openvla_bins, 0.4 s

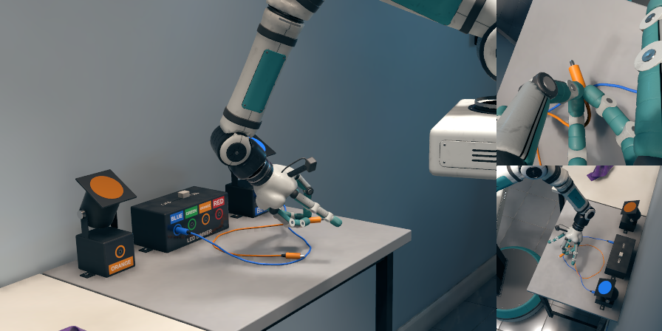R 121 108 1589, 62 60 52, -67 74 -5, 2, tips 0 -6 142, 95 -31 143, 9 6 145, -9 6 145, -89 -29 145. Base. Camera 1399, -3 -97 -23

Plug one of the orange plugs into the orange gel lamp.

98 129 111 130 62 112 0 128 128 128 128 128 128 128 128 128 128 128 128 128 128 128 128 128 128
